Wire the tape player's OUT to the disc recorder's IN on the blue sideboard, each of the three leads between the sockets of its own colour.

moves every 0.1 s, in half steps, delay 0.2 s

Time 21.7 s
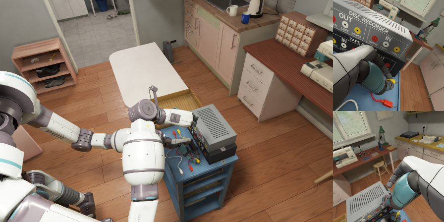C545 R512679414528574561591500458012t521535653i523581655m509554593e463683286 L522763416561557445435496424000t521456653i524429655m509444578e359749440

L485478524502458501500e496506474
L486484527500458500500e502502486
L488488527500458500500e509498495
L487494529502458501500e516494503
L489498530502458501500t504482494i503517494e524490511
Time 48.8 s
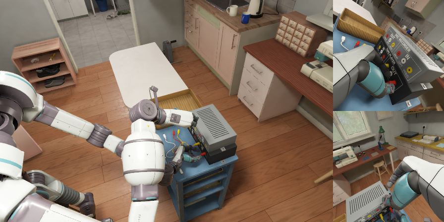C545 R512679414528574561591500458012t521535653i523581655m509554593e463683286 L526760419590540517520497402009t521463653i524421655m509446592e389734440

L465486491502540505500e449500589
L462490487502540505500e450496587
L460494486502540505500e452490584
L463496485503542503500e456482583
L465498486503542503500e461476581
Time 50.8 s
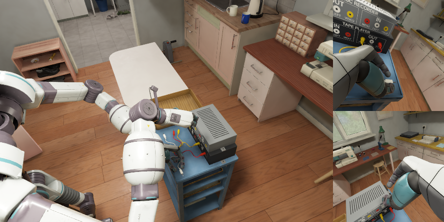C545 R512679414528574561591500458012t521535653i523581655m509554593e463683286 L498770405532557424409497459009t521463653i524421655m509446592e372704504

hold
hold
hold
L501504498
hold
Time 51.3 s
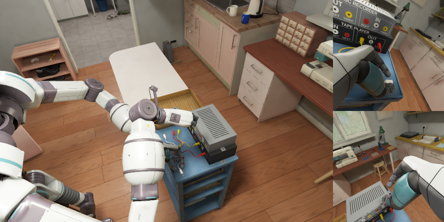C545 R512679414528575561591500458012t521535653i523581655m509554593e464683286 L497770405532557424409497460009t521463653i524421655m509446592e372704505

hold
L502500501
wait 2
L507506499t500502500i499498500
L513514499
L512520499500498500500
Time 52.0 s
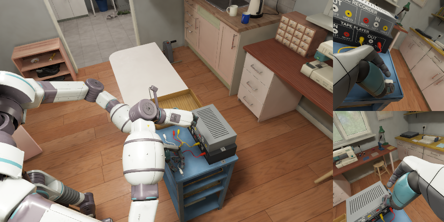C545 R512679414528574561591500458012t521535653i523581655m509554593e464683286 L498770404532557424409497459009t521463653i524421655m509446592e373705504

L509522500500496500500
L503520499
L501512498500498500500
L500506500
hold
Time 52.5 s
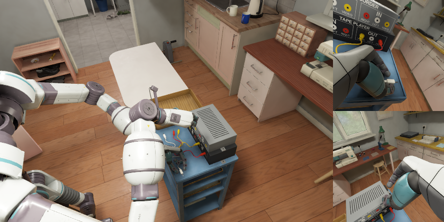C545 R512679414528575561591500458012t521535653i523581655m509554593e464683286 L500775404533557425409497458011t522465653i523419655m509446593e373708501

hold
hold
L500506500t499499500i500502500
L500508500t500496500i501505500
hold
Lt499496500i500505500
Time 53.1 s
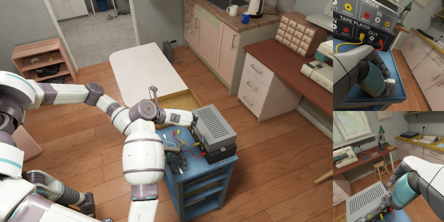C545 R512679414528575561591500458012t521535653i523581655m509554593e464683286 L500775404533557425409497458011t522465653i523420655m509446593e373709501

Lt498496500i500505500
Lt498496500i500506500
Lt498495500i500506500
Lt498495500i500507500
Lt498497500i500504500
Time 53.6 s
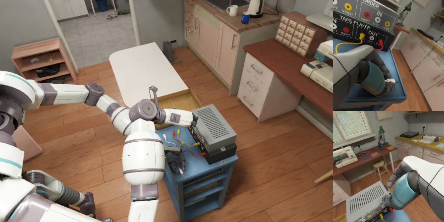C545 R512679414528575561591500458012t521535653i523581655m509554593e464683286 L500775404533557425409497458003t523460654i524427656m509446593e373709500

Lt499493498i502508497m500500499
L498502499t500486495i503514494m500500496
L498494499502498501500t500481493i503519492
L499482502500488500500m500500496
L497470501500476500500t500488496i502512496m500500496
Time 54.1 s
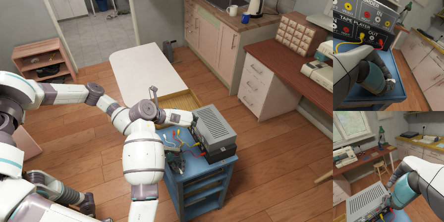C545 R512679414528575561591500458012t521535653i523581655m509554593e464683286 L500775404533557425410497457000t523458653i525430655m509446589e373709501

L495464502500468500500t500490497i502511496m500500496e475530487
L500456504500462500500t501488497i502512496m500500496e482530481
L506458511500460500500t501486496i502514495m500500496e487534475
L509464515500458500500t502484495i503516494m500500496e493536466
L513468519500458500500t502482494i503518493m500500496e502534461
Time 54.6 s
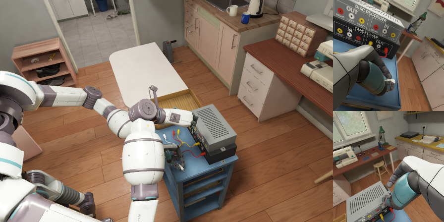C545 R512679414528574561591500458012t521535653i523581655m509554593e464683286 L501766406550557435423496437000t522458653i524430655m509446584e368714499

L520468520500458500500m500499497e513530457
L521478522500458500500e517530453
L524484524501458498500e522530451
L527486527503458499500
L527492527502458501500
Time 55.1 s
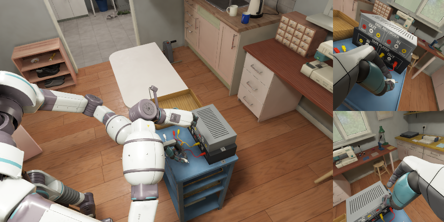C545 R512679414528575561591500458012t521535653i523581655m509554593e463683286 L506759412570557458451496413000t522457653i524430655m509445579e369722489

L528496526500458500500
L530502526500458500500e538518436
L531506525502458501500e545512435
L532508525502458501500e547508429
L532518521500458500500e546508422
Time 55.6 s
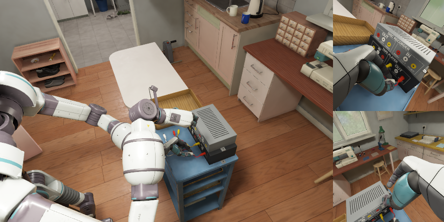C545 R512679414528574561591500458012t521535653i523581655m509554593e464683286 L514757422581557489489496401000t522457653i524430655m509444579e379728472

L531520518500458500500e549506419
L526522511502458501500e551502415
L520522505502460501500e549498415
L515516500502462501500e544494421
L510512498500468500500e537492431
